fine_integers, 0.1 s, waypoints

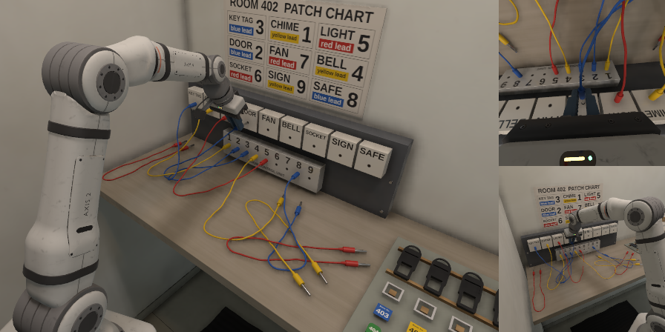R 690 -109 175, 47 -18 -86, 37 93 0, 13. Camera -184 -403 608, 81 23 -53, 29 -96 2
69020,-10892,17508,4907,25724,-1304,1259

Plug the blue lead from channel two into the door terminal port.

69589,-11121,17482,4907,25722,-1301,0
